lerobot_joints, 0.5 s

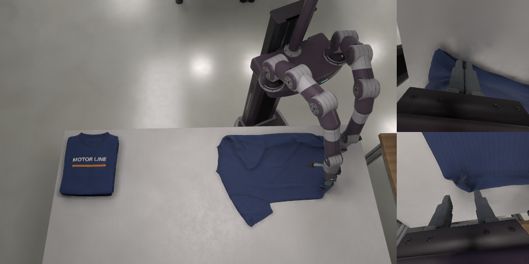R joints -4 56 14 75 19 26 -74, 572 -119 146, 16 15 -98, -87 48 -7, 44. L joints -20 63 24 74 -1 28 -93, 420 59 39, -16 7 -98, 90 -40 -18, 6. Torso joints 839. Base. Camera 772 -895 1732, -40 17 -90, 41 91 -1
{"right_j1.pos": -4.4, "right_j2.pos": 56.4, "right_j3.pos": 14.5, "right_j4.pos": 74.7, "right_j5.pos": 18.9, "right_j6.pos": 25.5, "right_j7.pos": -73.6, "right_grip.pos": 47, "left_j1.pos": -20.2, "left_j2.pos": 63.2, "left_j3.pos": 24.3, "left_j4.pos": 74.3, "left_j5.pos": -0.9, "left_j6.pos": 28.3, "left_j7.pos": -93.2, "left_grip.pos": 6, "t1.pos": 838.5, "forward.pos": 0.0, "left.pos": 0.0, "turn_left.pos": 0.0}

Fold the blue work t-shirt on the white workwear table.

{"right_j1.pos": 4.8, "right_j2.pos": 62.4, "right_j3.pos": 25.4, "right_j4.pos": 63.2, "right_j5.pos": 55.9, "right_j6.pos": 30.8, "right_j7.pos": -118.7, "right_grip.pos": 43, "left_j1.pos": -20.2, "left_j2.pos": 63.2, "left_j3.pos": 24.3, "left_j4.pos": 74.3, "left_j5.pos": -0.9, "left_j6.pos": 28.3, "left_j7.pos": -93.2, "left_grip.pos": 5, "t1.pos": 838.5, "forward.pos": 0.0, "left.pos": 0.0, "turn_left.pos": 0.0}
